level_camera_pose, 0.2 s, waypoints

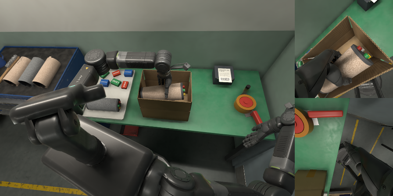R 365 792 303, -78 43 45, 27 88 -38, 27, tips 56 104 75, 26 141 100, 4 150 106, -18 145 98, -40 123 85. L 21 728 487, -9 85 -52, -14 -53 -84, 63, tips 15 -7 124, 20 -84 125, 4 -85 126, -13 -85 122, -28 -84 109. Base. Camera 945, -10 84 53, 99 12 0
R591698326422543545527588462027t500500500i500500500m500500500r500500500l500500500 L505682372491585448486447416063t500500500i500500500m500500500r500500500l500500500 B500500500

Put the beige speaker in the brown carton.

Ri500503496m500503496l500499500 L505695372491585448486447416048t500458491i500524497m500513497r501507500l500502500
